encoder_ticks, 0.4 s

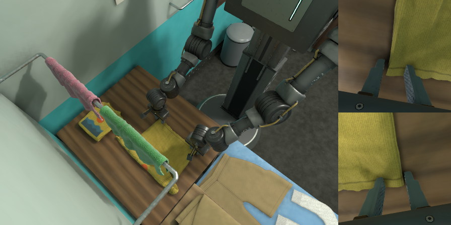R joints 19 -7 -2 59 17 -78 -13, 516 -196 779, 0 5 -100, 1 -100 -5, 32. L joints 37 -5 -40 35 -43 -58 75, 519 51 780, 0 -4 -100, 1 -100 4, 32. Torso joints 941. Base. Camera 854 218 1882, -32 -33 -89, -68 73 -2
2265,1967,2029,2720,2239,1165,1899,32,2467,1995,1597,2441,1557,1392,2902,32,941,0,0,2048

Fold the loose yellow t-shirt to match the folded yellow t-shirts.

2266,1967,2033,2712,2236,1172,1899,32,2469,1992,1593,2428,1567,1400,2893,32,941,0,0,2048
